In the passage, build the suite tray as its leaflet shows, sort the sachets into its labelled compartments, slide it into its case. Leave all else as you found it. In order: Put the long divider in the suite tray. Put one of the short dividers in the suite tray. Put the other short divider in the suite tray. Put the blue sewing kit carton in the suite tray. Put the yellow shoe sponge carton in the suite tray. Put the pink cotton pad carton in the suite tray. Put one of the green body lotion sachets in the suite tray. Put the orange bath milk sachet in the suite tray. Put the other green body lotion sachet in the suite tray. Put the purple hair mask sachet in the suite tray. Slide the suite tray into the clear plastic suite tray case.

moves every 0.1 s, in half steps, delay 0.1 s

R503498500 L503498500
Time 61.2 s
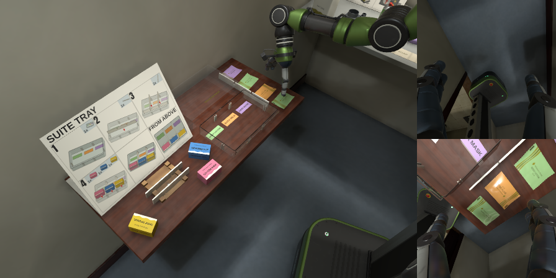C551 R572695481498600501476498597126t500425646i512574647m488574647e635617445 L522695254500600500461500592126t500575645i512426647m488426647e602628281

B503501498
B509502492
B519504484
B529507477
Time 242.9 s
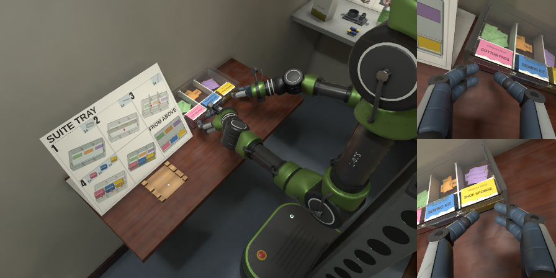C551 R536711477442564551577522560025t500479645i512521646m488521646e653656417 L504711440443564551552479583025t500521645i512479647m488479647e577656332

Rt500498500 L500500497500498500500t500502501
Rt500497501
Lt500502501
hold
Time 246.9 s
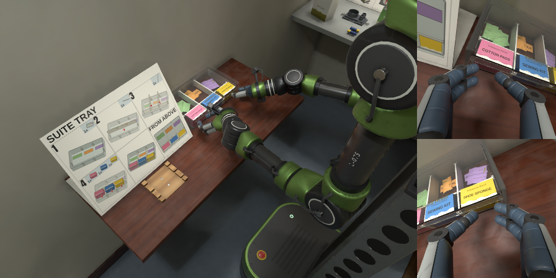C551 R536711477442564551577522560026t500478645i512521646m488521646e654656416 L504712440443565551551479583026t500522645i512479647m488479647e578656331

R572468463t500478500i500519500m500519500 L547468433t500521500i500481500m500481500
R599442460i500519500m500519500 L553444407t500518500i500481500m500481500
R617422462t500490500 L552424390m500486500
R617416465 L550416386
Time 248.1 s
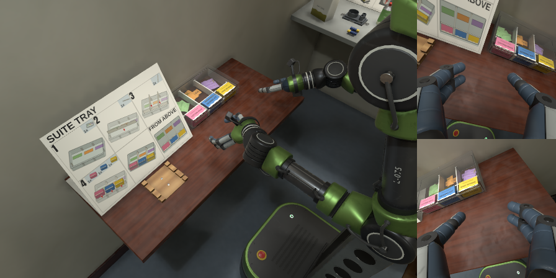C551 R564694467442564551577522560070t500456646i512542646m488542647e677648397 L517694414443565551551479583070t500544646i512457647m488457647e601648311

hold
hold
hold
R500500500
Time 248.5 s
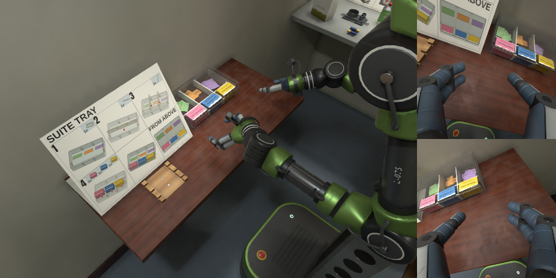C551 R564694467442564551577522560070t500456646i512542646m488542647e677648397 L517694414443564551551479583070t500544646i512457647m488457647e601648311

hold
hold
hold
hold
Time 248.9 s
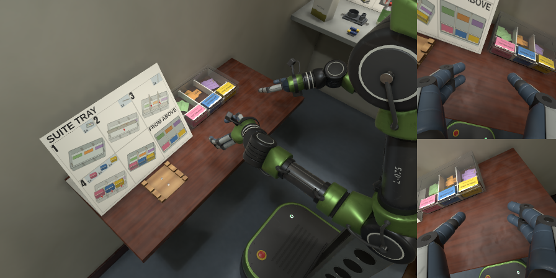C551 R564694467442564551577522560070t500456646i512542646m488542647e677648397 L517694414443564551551479583070t500544646i512457647m488457647e601648311

hold
hold
hold
hold
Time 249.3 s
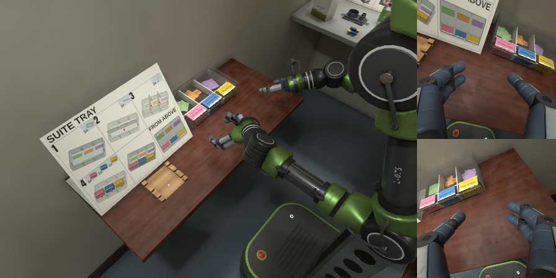C551 R564694467442564551577522560070t500456646i512542646m488542647e677648397 L517694414443564551551479583070t500544646i512457647m488457647e601648311

hold
hold
hold
hold
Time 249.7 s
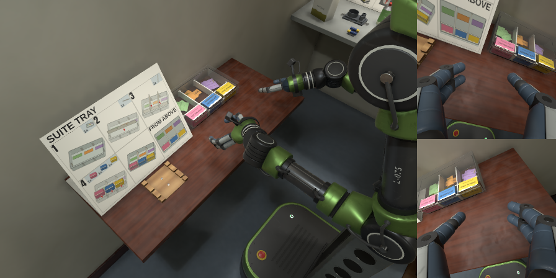C551 R564694467442564551577522560070t500456646i512542646m488542647e677648397 L517694414443564551551479583070t500544646i512457647m488457647e601648311

hold
hold
hold
hold
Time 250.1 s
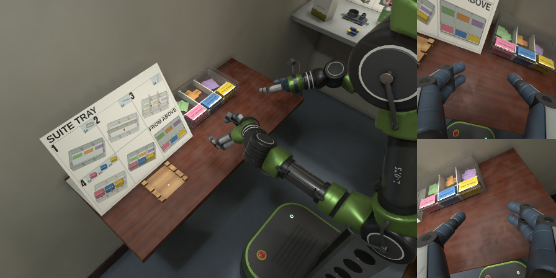C551 R564694467442564551577522560070t500456646i512542646m488542647e677648397 L517694414443564551551479583070t500544646i512457647m488457647e601648311

hold
hold
hold
hold
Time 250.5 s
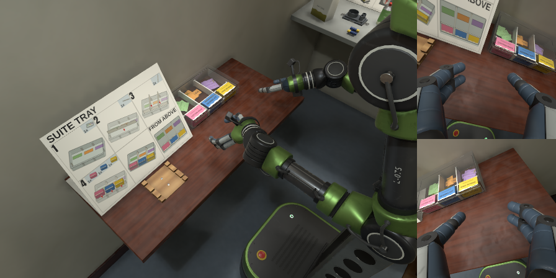C551 R564694467442564551577522560070t500456646i512542646m488542647e677648397 L517694414443564551551479583070t500544646i512457647m488457647e601648311

done
